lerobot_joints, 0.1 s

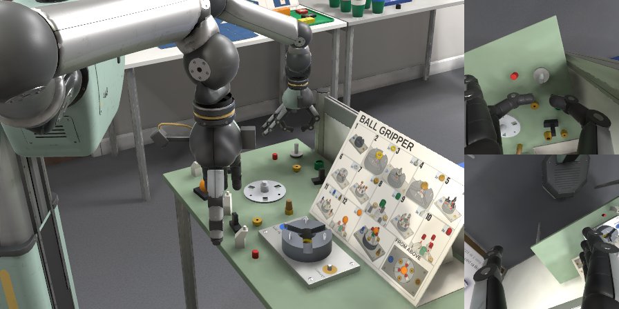R joints 152 61 -131 138 -81 29 69, 361 -301 395, 0 0 -100, 0 100 0, 126, tips 0 -75 145, 23 74 147, 0 74 147, -23 74 147. L joints 82 58 -115 53 -62 15 -85, 524 598 90, -1 0 -100, 100 9 -1, 21, tips 0 21 129, 23 -101 131, 0 -18 131, -23 -101 131. Torso joints 810. Base. Camera 440 -1092 897, -6 88 -46, 100 5 -4
{"right_j1.pos": 151.6, "right_j2.pos": 61.4, "right_j3.pos": -131.1, "right_j4.pos": 138.1, "right_j5.pos": -81.2, "right_j6.pos": 28.8, "right_j7.pos": 68.8, "right_grip.pos": 100, "right_thumb_x.pos": 0.0, "right_thumb_y.pos": -75.3, "right_thumb_z.pos": 145.1, "right_index_x.pos": 23.0, "right_index_y.pos": 73.7, "right_index_z.pos": 146.7, "right_middle_x.pos": 0.0, "right_middle_y.pos": 73.7, "right_middle_z.pos": 146.7, "right_ring_x.pos": -23.0, "right_ring_y.pos": 73.6, "right_ring_z.pos": 146.7, "left_j1.pos": 81.9, "left_j2.pos": 57.5, "left_j3.pos": -114.7, "left_j4.pos": 52.8, "left_j5.pos": -61.7, "left_j6.pos": 15.0, "left_j7.pos": -84.8, "left_grip.pos": 17, "left_thumb_x.pos": 0.0, "left_thumb_y.pos": 20.6, "left_thumb_z.pos": 128.7, "left_index_x.pos": 23.0, "left_index_y.pos": -100.8, "left_index_z.pos": 130.8, "left_middle_x.pos": 0.0, "left_middle_y.pos": -18.3, "left_middle_z.pos": 130.5, "left_ring_x.pos": -23.0, "left_ring_y.pos": -100.7, "left_ring_z.pos": 130.9, "t1.pos": 809.7, "forward.pos": 0.0, "left.pos": 0.0, "turn_left.pos": 0.0}

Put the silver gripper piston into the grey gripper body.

{"right_j1.pos": 151.6, "right_j2.pos": 61.3, "right_j3.pos": -131.0, "right_j4.pos": 138.1, "right_j5.pos": -81.2, "right_j6.pos": 28.9, "right_j7.pos": 68.8, "right_grip.pos": 100, "right_thumb_x.pos": 0.0, "right_thumb_y.pos": -75.3, "right_thumb_z.pos": 145.1, "right_index_x.pos": 23.0, "right_index_y.pos": 73.6, "right_index_z.pos": 146.8, "right_middle_x.pos": 0.0, "right_middle_y.pos": 73.6, "right_middle_z.pos": 146.8, "right_ring_x.pos": -23.0, "right_ring_y.pos": 73.6, "right_ring_z.pos": 146.8, "left_j1.pos": 80.7, "left_j2.pos": 57.0, "left_j3.pos": -114.7, "left_j4.pos": 51.7, "left_j5.pos": -60.8, "left_j6.pos": 15.4, "left_j7.pos": -84.9, "left_grip.pos": 17, "left_thumb_x.pos": 0.0, "left_thumb_y.pos": 21.0, "left_thumb_z.pos": 128.3, "left_index_x.pos": 23.0, "left_index_y.pos": -102.7, "left_index_z.pos": 129.0, "left_middle_x.pos": 0.0, "left_middle_y.pos": -18.4, "left_middle_z.pos": 130.5, "left_ring_x.pos": -23.0, "left_ring_y.pos": -103.7, "left_ring_z.pos": 127.9, "t1.pos": 809.5, "forward.pos": 0.0, "left.pos": 0.0, "turn_left.pos": 0.0}
